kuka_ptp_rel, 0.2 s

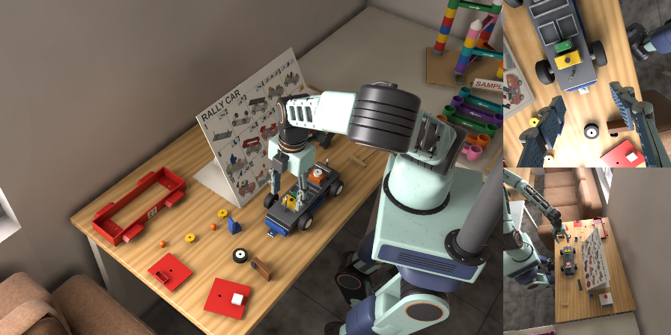R joints -69 47 -78 142 67 51 58, 324 10 153, 0 -1 -100, -89 45 0, 67. Torso joints 408. Base. Camera 192 845 1138, 18 -66 -73, -96 -28 1

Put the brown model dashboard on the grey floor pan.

PTP_REL {A1 -5.52, A2 2.69, A3 3.21, A4 -2.14, A5 3.72, A6 0.66, A7 9.21}
GRIP(77.9)
SET_torso({t1 -1.7})
